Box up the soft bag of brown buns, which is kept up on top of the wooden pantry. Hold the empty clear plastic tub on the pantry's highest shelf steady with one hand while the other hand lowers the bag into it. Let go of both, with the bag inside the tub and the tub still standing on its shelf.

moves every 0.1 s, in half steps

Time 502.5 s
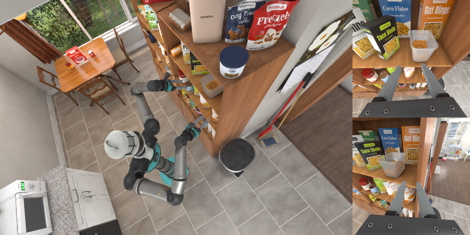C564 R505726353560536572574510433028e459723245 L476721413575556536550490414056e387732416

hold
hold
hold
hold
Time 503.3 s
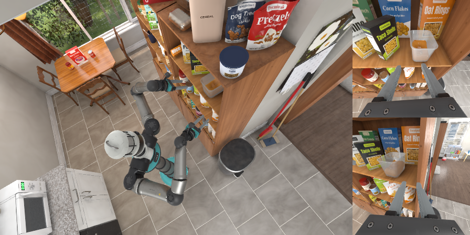C564 R505726353560536572574510433028e459723245 L476721413575556536550490414056e387732416

done
